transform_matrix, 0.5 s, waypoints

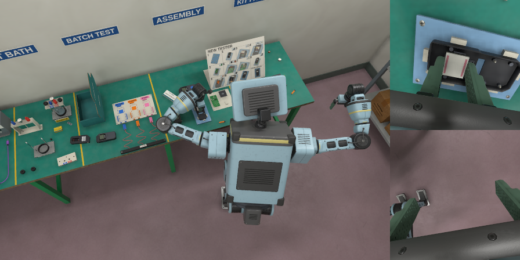R 419 -561 94, 0 0 -100, -1 -100 0, 110. L 410 371 29, 0 0 -100, -94 -35 0, 31. Base. Camera -637 310 1733, 46 4 -89, 6 -100 -1
right matrix: 1.000 -0.009 0.002 0.419 -0.009 -1.000 0.004 -0.561 0.002 -0.004 -1.000 0.094; gripper: 0.110
left matrix: 0.352 -0.936 0.003 0.410 -0.936 -0.352 0.000 0.371 0.001 -0.003 -1.000 0.029; gripper: 0.031
base: 0.000 0.000 0.000

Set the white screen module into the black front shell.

left matrix: 0.352 -0.936 0.006 0.410 -0.936 -0.352 0.008 0.371 -0.006 -0.008 -1.000 0.027; gripper: 0.046
